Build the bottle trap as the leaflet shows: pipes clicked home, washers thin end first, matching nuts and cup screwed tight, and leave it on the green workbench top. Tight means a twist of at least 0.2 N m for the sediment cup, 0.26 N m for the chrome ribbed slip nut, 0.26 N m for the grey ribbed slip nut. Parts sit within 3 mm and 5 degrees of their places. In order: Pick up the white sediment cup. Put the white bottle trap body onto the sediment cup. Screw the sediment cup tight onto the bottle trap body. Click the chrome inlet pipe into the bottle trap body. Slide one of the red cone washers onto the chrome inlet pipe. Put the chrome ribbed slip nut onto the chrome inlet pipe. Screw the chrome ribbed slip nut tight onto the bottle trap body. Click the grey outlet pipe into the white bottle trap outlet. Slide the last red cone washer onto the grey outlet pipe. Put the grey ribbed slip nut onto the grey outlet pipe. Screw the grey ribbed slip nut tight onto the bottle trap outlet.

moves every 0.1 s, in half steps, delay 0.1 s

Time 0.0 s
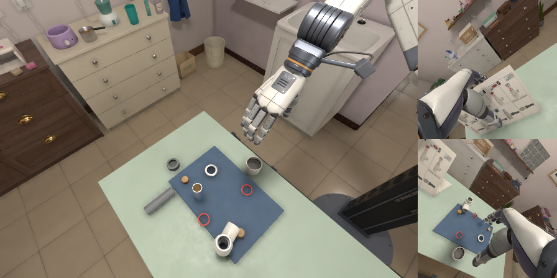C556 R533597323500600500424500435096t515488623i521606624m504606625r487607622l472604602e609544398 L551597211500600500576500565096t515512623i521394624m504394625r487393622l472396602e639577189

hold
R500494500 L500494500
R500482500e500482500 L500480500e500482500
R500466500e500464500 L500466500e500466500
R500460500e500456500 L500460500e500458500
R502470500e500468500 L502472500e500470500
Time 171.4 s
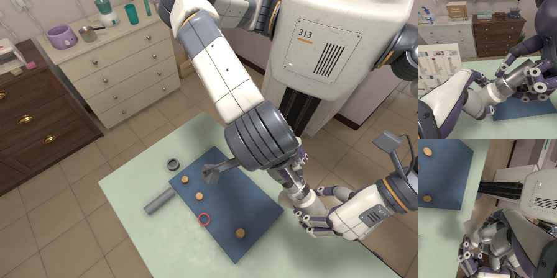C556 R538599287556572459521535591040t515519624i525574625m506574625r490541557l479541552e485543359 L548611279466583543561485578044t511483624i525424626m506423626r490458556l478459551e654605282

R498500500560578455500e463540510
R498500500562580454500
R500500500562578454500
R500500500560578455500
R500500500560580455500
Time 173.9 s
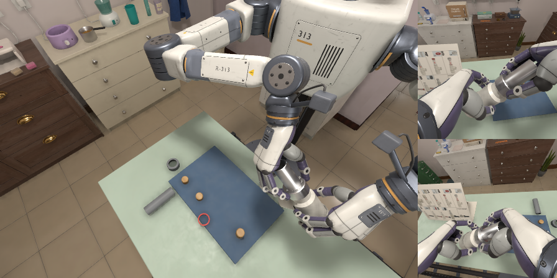C556 R538600287557572459419541459040t515519624i525574625m506574625r490543556l478541551e469576366 L548611279466583543561485578044t511483624i525424626m506423626r490458556l478459551e654606281

R500500498523528485500
R500500498523528485500
R500500500523528485500
R500500500521528485500
R500500500521530485500t506539486i496478494e515492485
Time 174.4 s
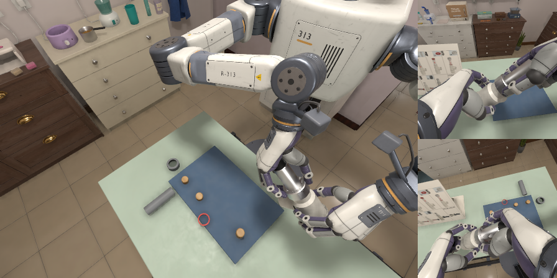C556 R538600286557572460419557489040t514519624i525573625m506574626r490543556l478541551e473575361 L548611279466583543561484578044t511483624i525424626m506423626r490458556l478459551e654606281

R500500500523530483500
R500500500523528483500e514490487 Le502496502
R500502502523528483500e512482489
R500500500519526486500t510540485i497479494m500480492e511472492
R500498500516520490500
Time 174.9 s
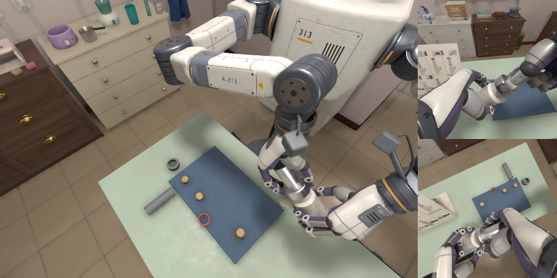C556 R538600286556572459428567519040t510518624i523573625m506574625r490543556l478541551e476571358 L548611279466583544561484577044t510483624i525425626m507422626r490458556l478459551e654605282

R500498502511512494500e502484500
R500500500500500500500e500500500 L500500500500500500500
Rt513540486
Lt509461487
hold
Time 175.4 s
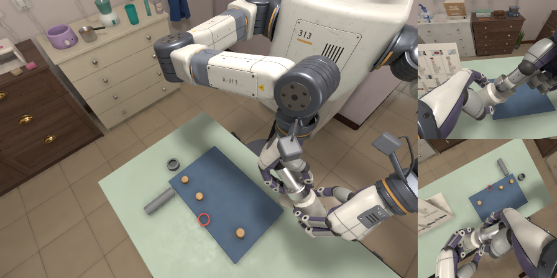C556 R538600286556572459429567522040t511518624i523573625m507574625r490543556l478541551e477570358 L548611279467583545562483577044t510483624i525424626m507422626r490458556l478459551e653605281

Rt513540485
Rt512536489i497481495m499482494
Rt506517497i499491499m500491498
Rt500499500i500501500m500501500
Rt500497500i500503500m500502500
Rt501496500i499505500m500504500
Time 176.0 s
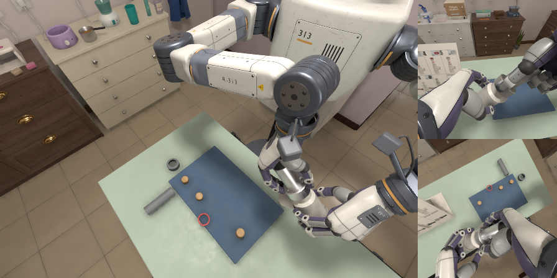C556 R538600286556572459429567522042t511517624i524573626m507575626r490543556l478541551e476570358 L548611279467583545562483577044t511483624i525424626m507422626r490458556l478459551e654605281

Rt503488500i500513500m500512500r500498502l500499502
Rt503488500i500515500m500514500r500499504l501498505
Rt503492500i500509500m500508500l500499504
Rt502499500i500501500r500499506l500499502
R493490506l500500502
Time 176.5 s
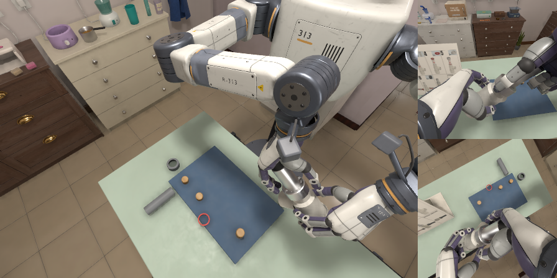C556 R538600286556572459430568523070t514504624i523589626m507589626r490541560l478540555e477570358 L548611279466583544561484577044t512483624i525424626m506423626r490458556l478459551e654605281

R482476514r500499505e483480518
R467458525r500500502e476456530
R454442534r500500502l500500502e468452542
R442426543e464454551
R435418548498498500500t500503500i500499500m500497500l501499503e462440563
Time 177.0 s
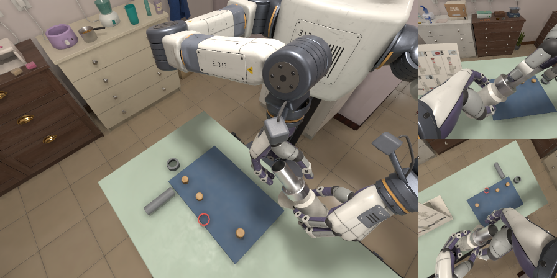C556 R532593290556572459430567523067t515506624i523587626m507588626r490540565l478540557e472564363 L548611279466583544561484577044t512483624i525424626m506423626r490458556l478459551e654605282

R425444542493486514500t500505500i500496500m500495500e461450567 L502498500503500505500
R419484531484468530500t500505500m500495500 L504500499509500512500
R420528517478454541500t500504500i500496500m500496500 L505500497517498523500
R424552506473446547500t500504500i500499500m500497499 L507502494523498532500
R429566501475444548500t500501500i500499500 L507502494527498539500
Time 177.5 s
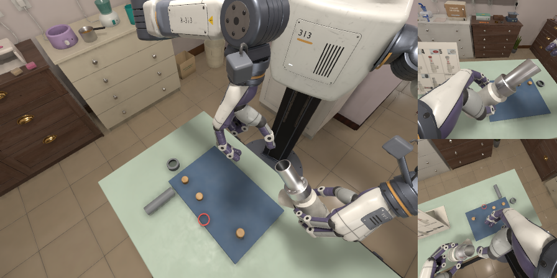C556 R512585299550578462415553497057t515511624i523583626m507582626r490540566l479539560e460559382 L548611279457575550563485576044t512483624i525424626m506423626r490458556l478459551e660608285

R429568501476442550500t500506500i500497500m500496499r500500499l500500499 L509504494532498546500
R431568502477440548500t501500500i500499500m500501500r499500500e466540573 L509504496532498546500
R431568502479438547500t500499500r499500500e469540578 L509504496529496541500
R429570501483436546500m500502501r500500501e474538579 L507502494524496536500
R429570501487436544500l500500501 L504502497521498530500t505460486
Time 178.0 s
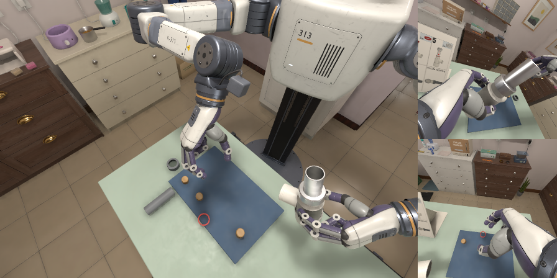C556 R495601300535588467415514449053t515514624i523581626m507581625r490540566l479539559e452567397 L549610279436544563566489574044t512483624i525424626m506423626r490458556l478459551e670615295

R429568501489434543500 L502502498515500521500
R429568501491434543500 L502502498511500514500
R429568501492434540500r500500499 L502500500506500507500
R430570498496432540500e495510536 L500500500503500505500
R434566498497434535500e497498517
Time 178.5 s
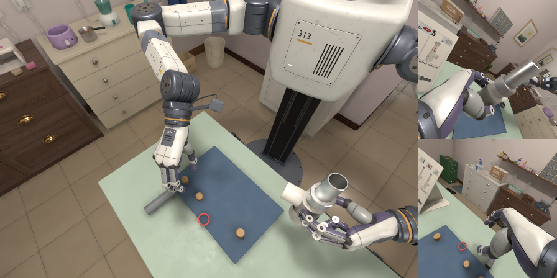C556 R477619300517595474458483411054t515512624i523581626m507582626r490540567l478539560e449576413 L550610278429524567567491574044t511483624i525424626m506423626r490458556l478459551e671622300

R438556499501442533500e498492502
R443552500502448528500
R449548499504448528500
R449550499505448525500 L500500502
R447550499508446527500e505552476
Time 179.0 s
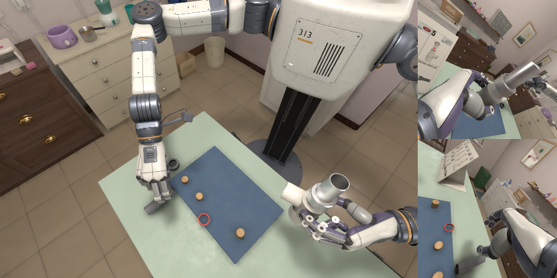C556 R460635300500598481517481403055t515512624i523581626m507582626r490540566l478539560e449578412 L550610278429523567567492574044t511483624i525424626m506423626r490458556l478459551e671622301

R441560500510440529500e510564461
R439570501512438530500
R451576498509448525500
R467580497508464517500
R481574498504482509500
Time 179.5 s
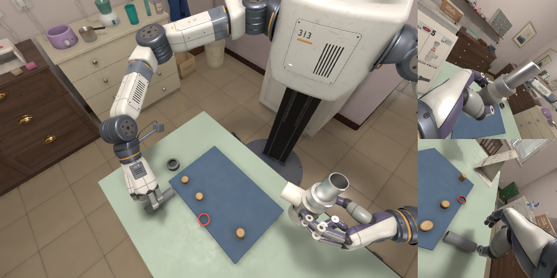C556 R446651300487598486562497421055t515512624i523581626m507582626r490540566l478539560e453592401 L550610278429523567567492574044t511483624i525424626m506423626r490458556l478459551e671622301

R489558498501494504500
R496542499
R500526498
R500514498
hold
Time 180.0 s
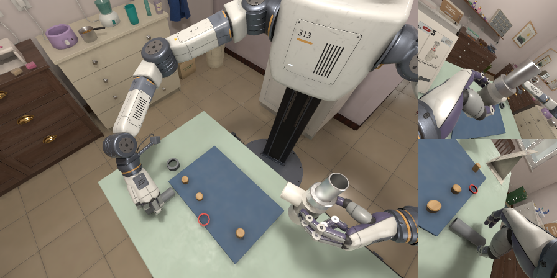C556 R444663299485598487566500425055t515512624i523581626m507582626r490540566l478539560e455597398 L550610278429523567567492574044t511483624i525424626m506423626r490458556l478459551e671622301

R498502500
hold
hold
hold
R498514498
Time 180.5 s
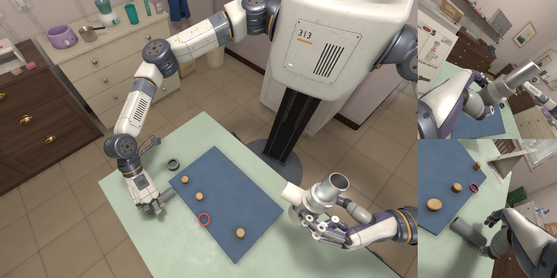C556 R443664299485598487566500424055t515512624i523581626m507582626r490540566l478539560e455597398 L550610278429523567567492574044t511483624i525424626m506423626r490458556l478459551e671622301

R496530499
R495540497e509516486
R495542495e511516483
R495534495e511516483
R498526498e508514488
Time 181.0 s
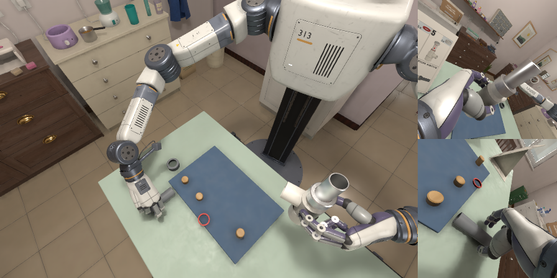C556 R442672299485598487566500424055t515512624i523581626m507582626r490540566l478539560e456600395 L550610278429523567567492574044t511483624i525424626m506423626r490458556l478459551e671622301

R498512498
R498504500
hold
Rt500506500i500494500m500493500
R500500500t500512500i500488500m500487500
Rt500512500i500488500m500487500
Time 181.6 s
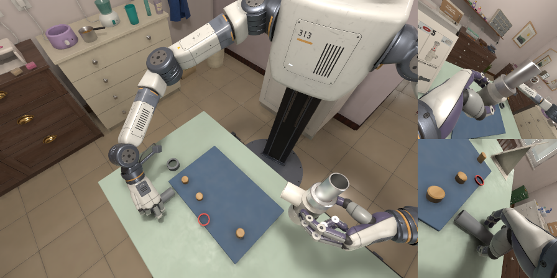C556 R442674298485598487566500424049t515515624i523579626m507578626r490540566l478539560e458602393 L550610278429523567567492574044t511483624i525424626m506423626r490458556l478459551e671622301

Rt500511500i500487500m500487500
Rt500510500i500494500m500494500
Rt500501500i500493499m500499499
Rt501507498i500495498m499495497l500500499
Rt502522493i499488496m499487495r500501498l501500498
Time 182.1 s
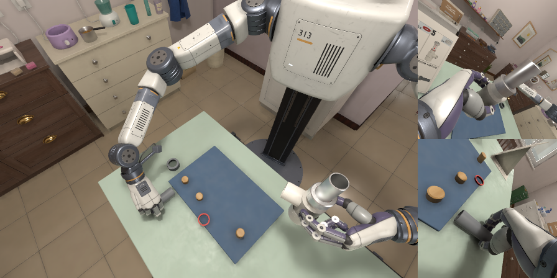C556 R442674298485598487566500424028t515524625i524567626m507567626r490540566l478539560e458602393 L550610278429523567567492574044t511483624i525424626m506423626r490458556l478459551e671622301

Rt504537485i498483494m499482492r500500497l501500497
Rt504539483i497482493m499482492r500500497
Rt504539483i497481493m499481491r500500497l501500497
Ri497480493r500500497
Ri497480493r500500497l501501497
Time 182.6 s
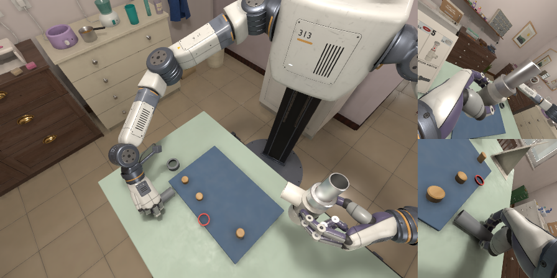C556 R442674298485598487566500424024t515526624i524565625m506565625r490540561l479539556e458602393 L550610278429523567567492574044t511483624i525424626m506423626r490458556l478459551e671622301

Rt504538484r500500497
hold
Rt504536485i497481493m499481492r500501497l500500498 Lt507461487m499521493
R500490500
R500474500
R504454501498504500500t504535485r499501499l500501499
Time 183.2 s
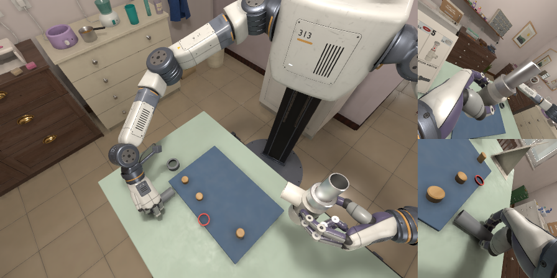C556 R442673298485598487566500425025t515526624i523565625m506565625r491541557l479540552e457601394 L550610278429523567567492574044t512483624i525424626m506423626r490458556l478459551e671622301

R513438503494508501500
R528434506490518502500
R543442509484528503500t504535486i498481494m499482493r500501499l500501499e473454565
R553452511478534505500
R557456510477534505500
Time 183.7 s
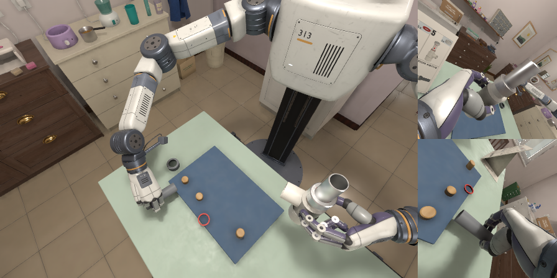C556 R448659299480596481554495416025t515526624i524565626m506565626r490542556l478541551e451591407 L550610278429523567567492574044t512483624i525424626m506423626r490458556l478459551e671622301

R555462509478530503500t504533487i497482494r500501500
R555468509480526500500t503532488i497483494m499483492
R551470508480526500500t503531489e504540538
R548470506480528500500t503530489m499484493e511568534
R555464509476534501500i497484494e521590532
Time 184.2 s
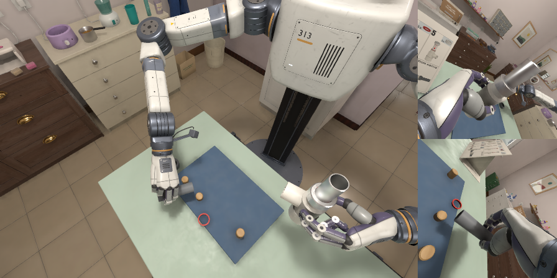C556 R460650301472591471534481408025t515525624i524565626m506565626r490543556l478541551e450590415 L550610278429523567567492574044t512483624i525424626m506423626r490458556l478459551e671622301

R569454508467540501500e532606526
R578446510459544500500e541610512
R588440510453550498500t503533488i498483494m500484493
R596436508448552495500
R601436505443552492500t503534487i498482494m500483493
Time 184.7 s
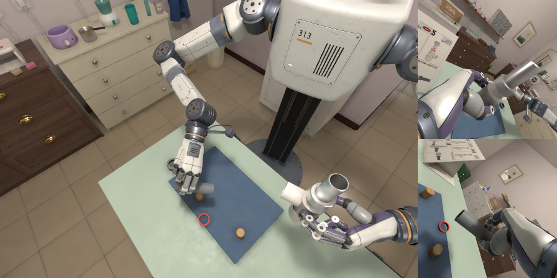C556 R477638303460581457502454411025t515525624i523565625m505565626r490543556l478541551e458615420 L550610278429523567567492574044t512483624i525424626m506423626r490458556l478459551e671622301

R599438506443548490500
R598442508445544489500e605598427
R592446511449538488500e603576427
R584450511457530491500t503533488
R573458507468522492500
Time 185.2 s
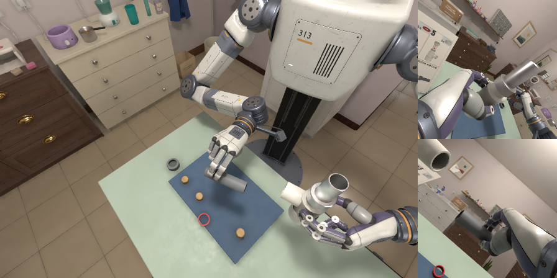C556 R501622305447560440466420450025t515525624i523565626m506565626r490543556l478541551e481641405 L550610278429523567567492574044t512483624i525424626m506423626r490458556l478459551e671622301

R561466497479514496500
R545476491489508498500
R528484488
R517492492t503532488i499484494m500484493
R511496494
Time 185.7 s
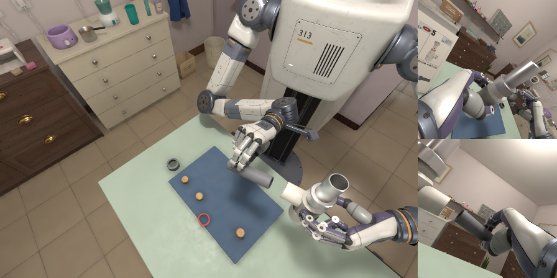C556 R514613304442552437458415468025t515525624i523565625m506565626r490543556l478541551e496647393 L550610278429523567567492574044t512483624i525424626m506423626r490458556l478459551e671622301

hold
hold
R502500500
Lt505460487
hold
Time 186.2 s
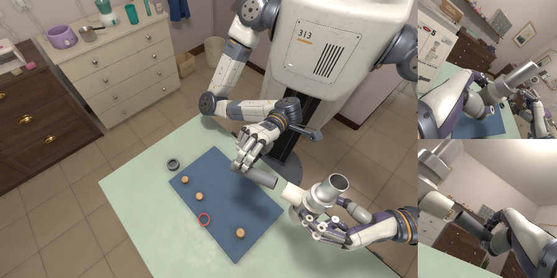C556 R515613304442552437458415468025t514525624i524564625m507565626r490543556l478541551e498647391 L550610278429523567567492574044t511483624i525424626m506423626r490458556l478459551e671622301

hold
hold
R504500497498502498500
R507500494497504495500e511500485
R511500492497504495500
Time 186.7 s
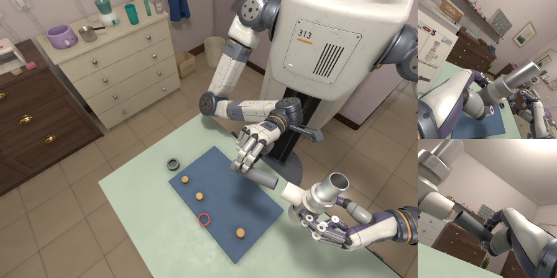C556 R516613303442552437457415469025t514525624i524564625m507565626r490543556l478541551e498647391 L550610278429523567567492574044t510483624i525424626m506423626r490458556l478459551e671622301

R511498492497504496500
R511498492
R511498494
R509500494
R509500494
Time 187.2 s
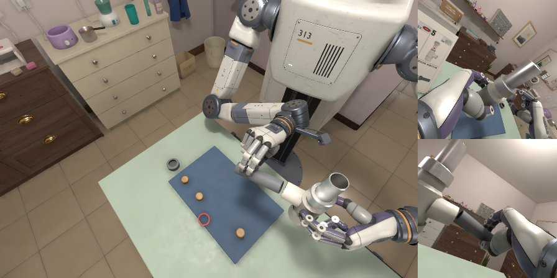C556 R518613301442552438455416471025t514525624i524564625m507565626r490543556l478541551e502647387 L550610278429523567567492574044t510483624i525424626m506423626r490458556l478459551e671622301

R507502494t505533488i497484495
R505504497
R504506499
R502506500
R502504498502500502500
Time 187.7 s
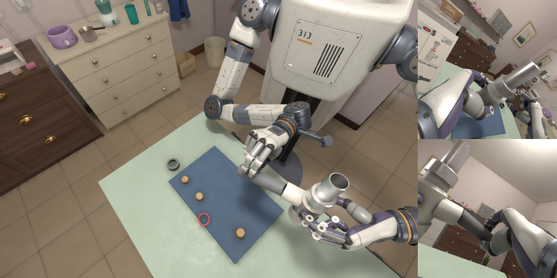C556 R520613300442552438455416471025t516525624i524565626m507565626r490543556l478541551e503647387 L550610278429523567567492574044t510483624i525424626m506423626r490458556l478459551e671622301

R504498497505500505500t503531488m499485493
R505492497506500511500
R505488497507500513500
R504488497509500512500t503533488 Lt507461487
R505490497508500511500
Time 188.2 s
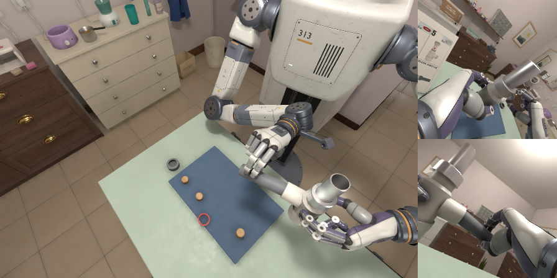C556 R521612300438551441462414467025t515525624i524565626m507565626r490543556l478541551e503646385 L550610278429523567567492574044t511483624i525424626m506423626r490458556l478459551e671622301

R507490496508500509500e495490485
R507490496506500509500
R507490494506500507500
R507494494503500505500
R509496494
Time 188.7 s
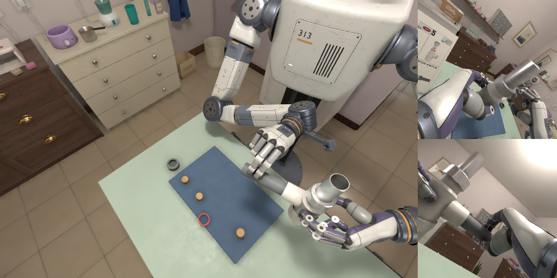C556 R522610299434550443467413462025t515525624i524565626m507565626r490543556l478541551e502645382 L550610278429523567567492574044t511483624i525424626m506423626r490458556l478459551e671622301

R511498494500500502500
R511498494
R509500492
R509500492
R507500494
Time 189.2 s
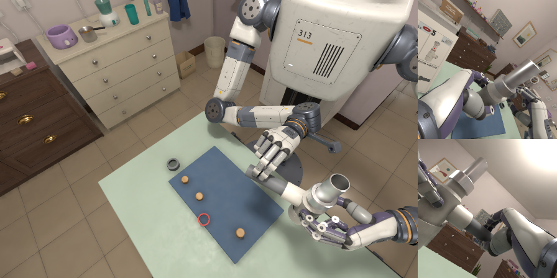C556 R525609297434549443468413462025t515525624i524565626m507565626r490543556l478541551e505644379 L550610278429523567567492574044t511483624i525424626m506423626r490458556l478459551e671622301

hold
hold
R507500496t505532488m499484493
R512500491t506537485i497481493m498481492
R518500488t507539483i497480492m498481491
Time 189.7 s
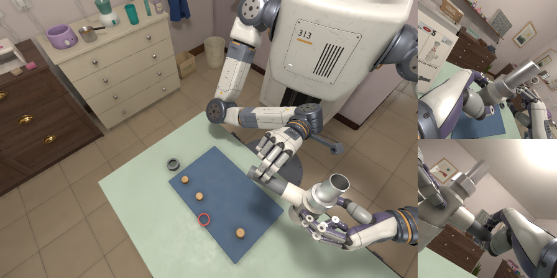C556 R526609296434549444468413462025t514525624i524565626m507565626r490543556l478541551e506644379 L550610278429523567567492574044t511483624i525425626m506423626r490458556l478459551e671622301

R520500488
R520498490
R518498490m500480490
R517500492t510539483 Lt509460487i498517496m499520494
R517500492
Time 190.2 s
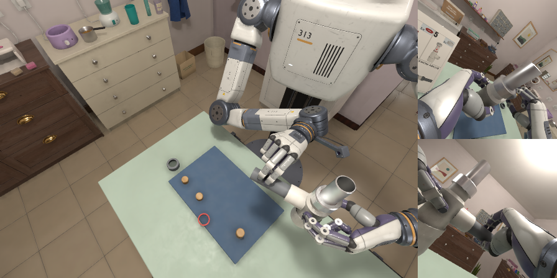C556 R528609294433549444468413462024t512525624i523564625m505565626r490543556l478541551e508644377 L551610277429523566567492574044t509484623i524426625m506424625r490458556l478459551e671622301

Li497519495m500520493
Rt507538484
hold
hold
R508500500
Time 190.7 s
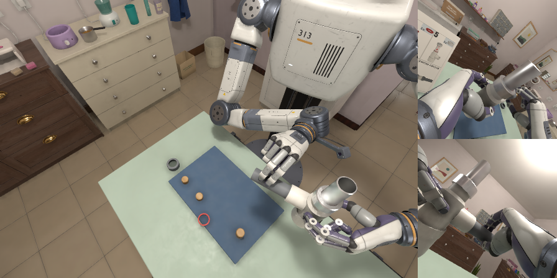C556 R528609294433549444468413463024t510525624i523564625m505565626r490543556l478541551e509644376 L551610277429523566567492574044t509485623i523426625m505424625r490458556l478459551e671622301

R501500504
R497500507e485498505
R493500508500496500500
R493500508
R493500508
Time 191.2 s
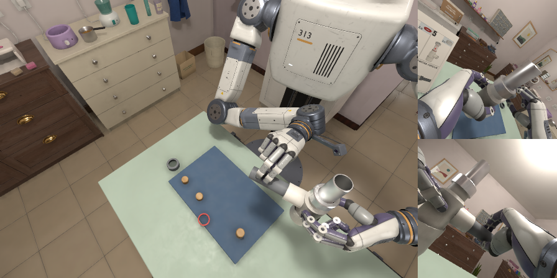C556 R526609296434549443468413462024t512525624i523564625m505565626r490543556l478541551e506644378 L550610278429523567567492574044t510485624i523426625m506424625r490458556l478459551e671622301

R495500505
R496500503
hold
Lt507459488
hold
Rt505538484i497481493m500480491
hold
Rt502521494i499490497m500490496
Rt501500500i501500500m499500500
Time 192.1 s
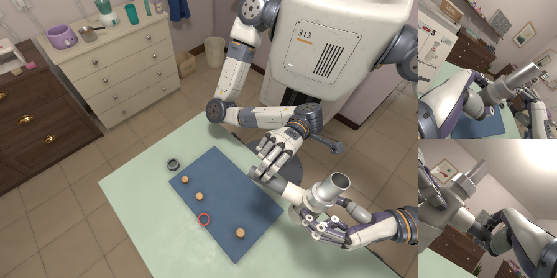C556 R526609296434549443468413462024t513525624i523564625m506565626r490543556l478541551e505644379 L550610278429523567567492574044t510485624i523426625m506424625r490458556l478459551e671622301

Rt500498500i500502500m499502500
Rt500496500i500504500m499504500
Rt500492499i500510499m500510499r500499502l500499501
Rt501488500i500514500m501513500r500498504l500498505 Lt506459488
Rt502493500i500510500m501510500r500499503
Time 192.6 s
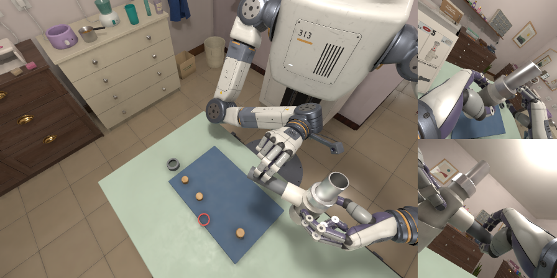C556 R525609296434549443468413462039t513518624i524572625m505573626r490542557l478541551e505644379 L550610278429523567567492574044t510485624i523426625m506424625r490458556l478459551e671622301

Rt501498500r500499506
Rt501501500m500501499r500499505
Rl501500502
R491500506r500500502
R477500517t500501500r500500502
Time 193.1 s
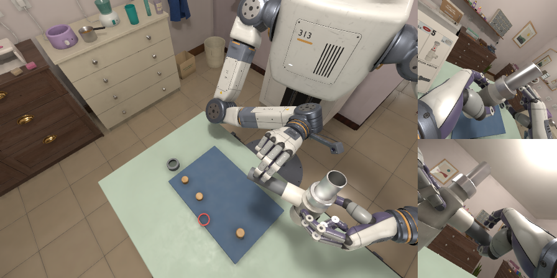C556 R525609296434549443469413462051t515514624i524579625m506580625r490540564l478539557e505644379 L550610278429523567567492574044t510485624i523426625m506424625r490458556l478459551e671622301

R457502529l500500502
R438504537
R420510539504498499500l500500502e431494561
R407518534508496500500e419486572
R413530512522488499500e418474568
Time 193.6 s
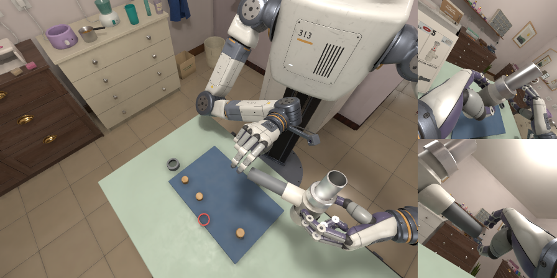C556 R509611305435550443469414459050t515514624i524579625m506580625r490540566l479539559e490643393 L550610278429523567567492574044t510485624i523426625m506424625r490458556l478459551e671622301

R431544482545474501500e424462547 Lt506459487
R452548465561464499500e426450526
R462550465567456498500e428438515
R470546474565452497500e430432515
R474546481562448493500e431426514
